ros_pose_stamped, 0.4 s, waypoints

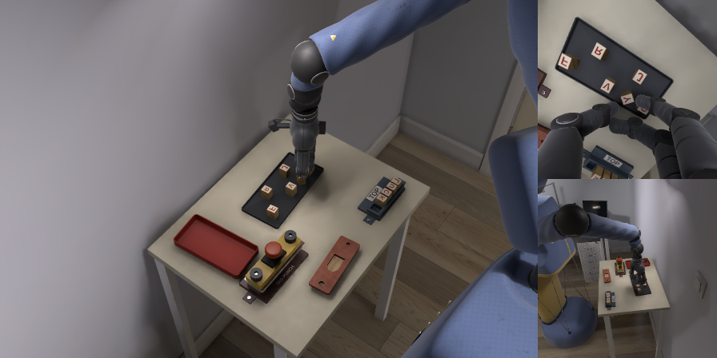R 732 -83 74, 0 0 -100, 79 -61 0, 6, tips 0 -25 176, 15 23 178, -15 -15 154. Camera -121 514 1294, 55 -32 -77, -53 -85 -3
pose: {position: {x: 0.7321, y: -0.0828, z: 0.0735}, orientation: {x: -0.898, y: -0.440, z: 0.001, w: 0.001}}
gripper: {position: 0.0059}
thumb: {thumb_x: 0.0000, thumb_y: -0.0246, thumb_z: 0.1764}
index: {index_x: 0.0152, index_y: 0.0226, index_z: 0.1785}
middle: {middle_x: -0.0152, middle_y: -0.0149, middle_z: 0.1538}

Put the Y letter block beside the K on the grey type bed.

pose: {position: {x: 0.7330, y: -0.0826, z: 0.0436}, orientation: {x: -0.897, y: -0.442, z: -0.004, w: -0.001}}
gripper: {position: 0.0057}
thumb: {thumb_x: 0.0000, thumb_y: -0.0251, thumb_z: 0.1763}
index: {index_x: 0.0152, index_y: 0.0231, index_z: 0.1785}
middle: {middle_x: -0.0152, middle_y: -0.0147, middle_z: 0.1533}
